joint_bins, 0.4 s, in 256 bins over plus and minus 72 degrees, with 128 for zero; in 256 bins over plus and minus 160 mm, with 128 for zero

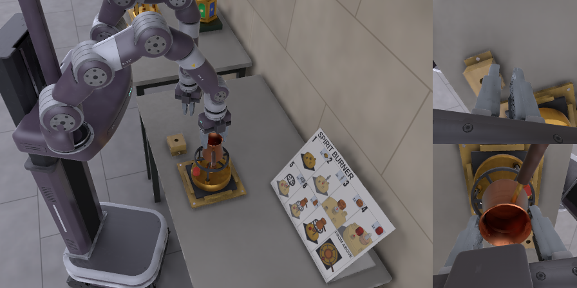R joints -27 40 15 92 0 33 80, 447 5 241, 1 0 -100, -80 -60 0, 60. L joints 10 24 53 103 -1 -1 -102, 317 234 139, 0 0 -100, 100 -6 0, 16. Torso joints 867. Base. Camera 546 -894 1222, -7 67 -74, 99 15 5

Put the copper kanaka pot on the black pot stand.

125 129 128 127 128 128 131 149 128 128 128 128 128 128 128 42 128 128 128 128
